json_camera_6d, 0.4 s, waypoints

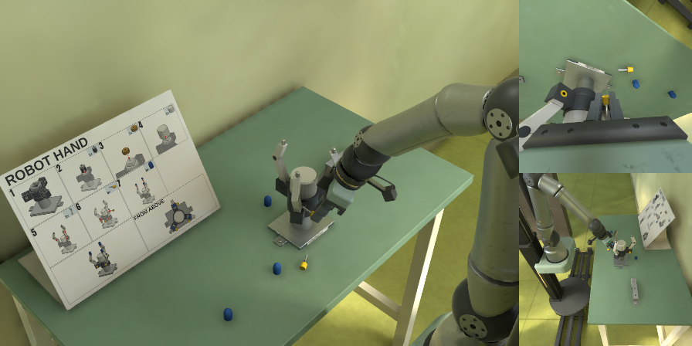R 124 85 1382, -42 62 67, -24 63 -74, 12. Base. Camera 1073, 0 -76 -65
{"arm": {"position": [0.124, 0.085, 1.382], "rotation": [0.877, 0.465, 0.118, -0.238, 0.635, -0.735], "gripper": 0.012}, "base": [0.000, 0.000, 0.000]}

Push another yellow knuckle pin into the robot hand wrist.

{"arm": {"position": [0.113, 0.083, 1.385], "rotation": [0.877, 0.466, 0.119, -0.238, 0.635, -0.735], "gripper": 0.000}, "base": [0.000, 0.000, 0.000]}
